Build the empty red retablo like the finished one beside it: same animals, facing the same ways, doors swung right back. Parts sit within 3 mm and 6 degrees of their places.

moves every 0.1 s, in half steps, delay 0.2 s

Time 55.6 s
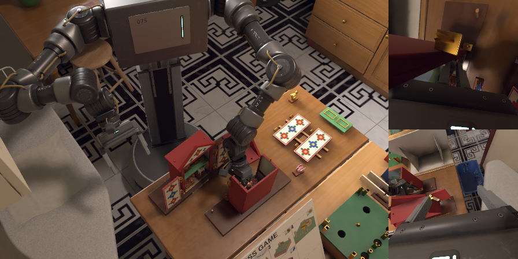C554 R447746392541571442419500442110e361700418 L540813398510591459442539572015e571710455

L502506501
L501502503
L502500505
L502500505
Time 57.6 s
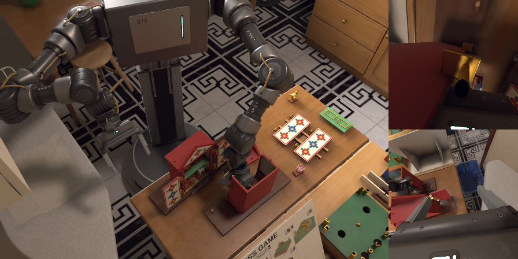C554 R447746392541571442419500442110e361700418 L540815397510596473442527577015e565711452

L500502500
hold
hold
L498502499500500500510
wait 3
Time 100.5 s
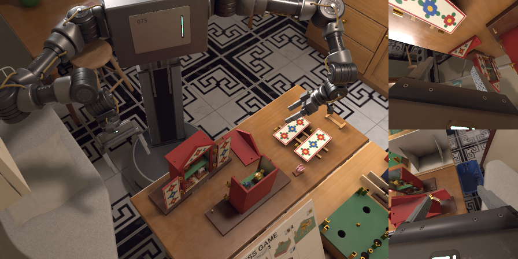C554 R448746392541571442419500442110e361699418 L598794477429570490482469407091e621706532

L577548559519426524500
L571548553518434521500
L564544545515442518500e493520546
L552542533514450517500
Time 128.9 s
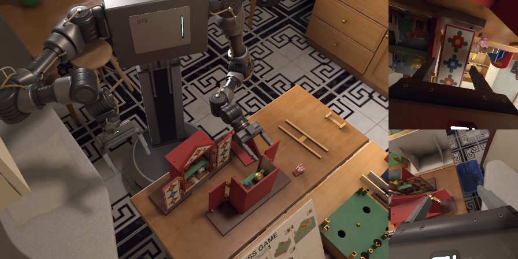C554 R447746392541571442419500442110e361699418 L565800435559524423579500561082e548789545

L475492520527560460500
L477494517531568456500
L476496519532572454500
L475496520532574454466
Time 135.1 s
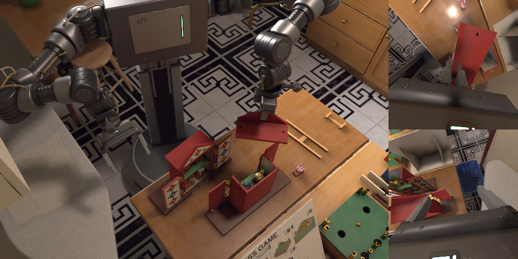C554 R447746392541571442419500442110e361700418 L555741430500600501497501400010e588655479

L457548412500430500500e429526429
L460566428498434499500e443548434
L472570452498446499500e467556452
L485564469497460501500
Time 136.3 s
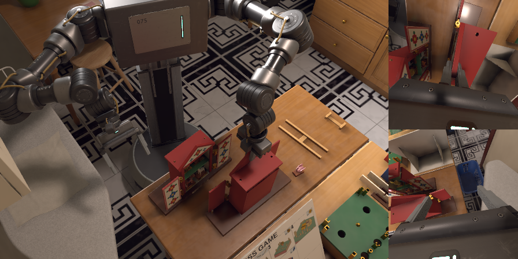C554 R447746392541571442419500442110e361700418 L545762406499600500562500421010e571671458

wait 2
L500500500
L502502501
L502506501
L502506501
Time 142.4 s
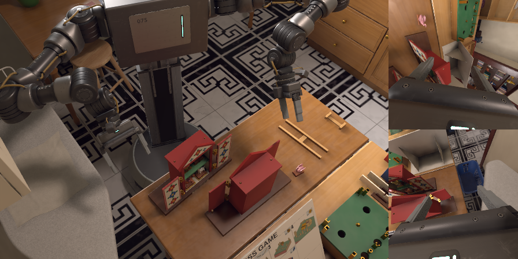C554 R447746392541571442419500442110e361700418 L583747436522570432522429433100e616676515

hold
L500500500
hold
hold
hold
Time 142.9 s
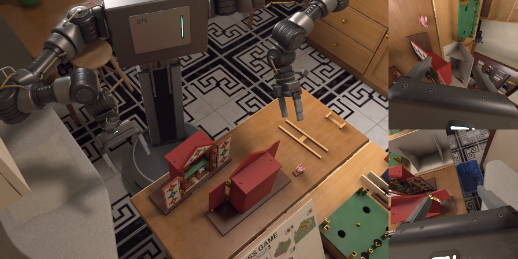C554 R447746392541571442419500442110e361700418 L583747436522571433522429433100e616676515

hold
hold
hold
hold
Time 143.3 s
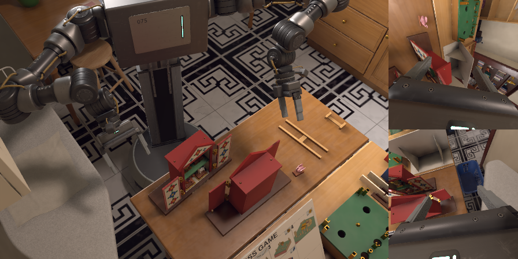C554 R447746392541571442419500442110e361700418 L583747436522571433522429433100e616676515

hold
hold
hold
hold
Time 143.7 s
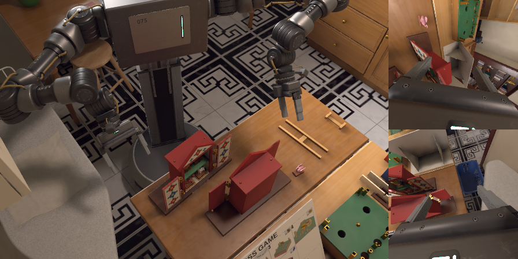C554 R447746392541571442419500442110e361700418 L583747436522571433522429433100e616676515

done
